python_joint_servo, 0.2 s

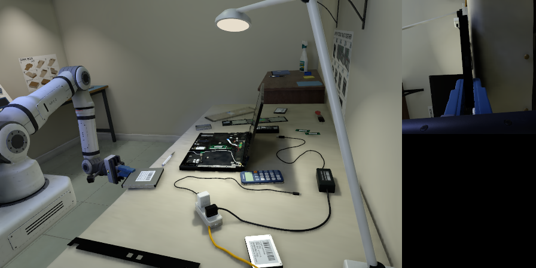R joints -7 69 121 106 -87 100, 381 -178 11, -16 -99 -1, 0 1 -100, 12. Torso joints 454. Base. Camera -424 -766 505, 88 31 -35, 30 -95 -9
arm.servo_j([-0.118, 1.199, 2.118, 1.843, -1.515, 1.737])
arm.gripper.move(0.012)
torso.move(0.454)
base.move(0.000, 0.000, 0.000)

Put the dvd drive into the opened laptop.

arm.servo_j([-0.104, 1.151, 2.140, 1.823, -1.532, 1.706])
arm.gripper.move(0.007)
